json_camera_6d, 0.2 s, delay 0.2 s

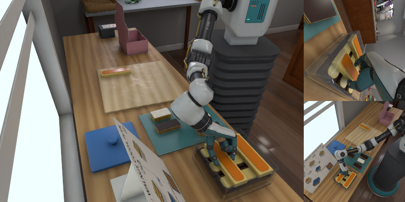R 234 187 703, 20 98 5, 94 -20 27, 28, tips 14 17 124, 15 76 125, 6 44 68, -10 41 61, -22 40 55. Base. Camera 647, -1 -80 -60
{"arm": {"position": [0.234, 0.187, 0.703], "rotation": [-0.272, 0.002, 0.962, 0.942, -0.205, 0.267], "gripper": 0.028, "thumb": [0.014, 0.017, 0.124], "index": [0.015, 0.076, 0.125], "middle": [0.006, 0.044, 0.068], "ring": [-0.010, 0.041, 0.061], "little": [-0.022, 0.040, 0.055]}, "base": [0.000, 0.000, 0.000]}

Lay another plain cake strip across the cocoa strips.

{"arm": {"position": [0.234, 0.187, 0.703], "rotation": [-0.272, 0.002, 0.962, 0.942, -0.205, 0.267], "gripper": 0.039, "thumb": [0.014, 0.010, 0.124], "index": [0.015, 0.084, 0.125], "middle": [0.006, 0.044, 0.071], "ring": [-0.010, 0.041, 0.062], "little": [-0.022, 0.040, 0.056]}, "base": [0.000, 0.000, 0.000]}
